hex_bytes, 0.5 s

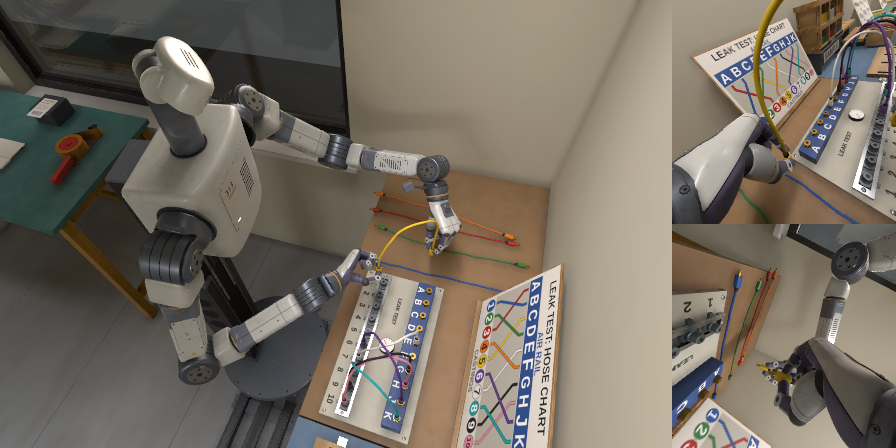R 41 1040 593, 96 28 0, 0 0 100, 0, tips 17 36 106, 19 57 108, 6 45 62, -10 43 56, -22 41 51. L 184 1063 670, -27 92 -28, -56 9 83, 1, tips 15 -37 124, 15 -60 125, 7 -45 63, -10 -43 56, -22 -42 51. Base. Camera 1203, -7 81 58, 100 8 0

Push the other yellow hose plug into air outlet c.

800800800800800800FEE800800800800800800800800800800800800800800800800800800800800800FFF800800800800800800800800800800800800800800800800800510
